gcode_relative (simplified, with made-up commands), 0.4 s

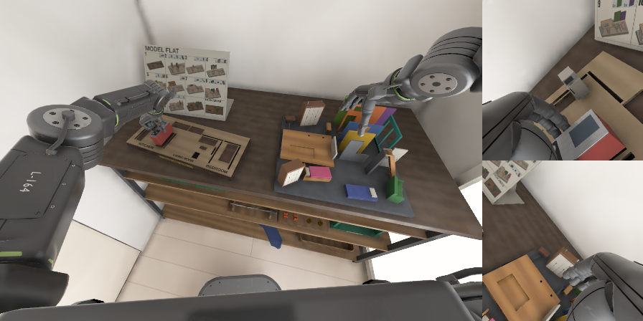R 476 -310 291, 0 0 -100, 100 0 0, 81, tips 13 -10 103, 18 89 104, 3 90 105, -11 90 102, -24 88 86. L 695 299 88, -1 -11 -99, -40 -91 11, 28, tips 13 -18 104, 21 -58 106, 5 -59 105, -8 -34 48, -18 -35 43. Base. Camera 129 -5 586, 61 -3 -79, -6 -100 0

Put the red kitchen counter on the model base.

T2 G91 G1 X-0.4 Y0.3 Z-9.0 A0.0 B0.0 C0.0 S12.9
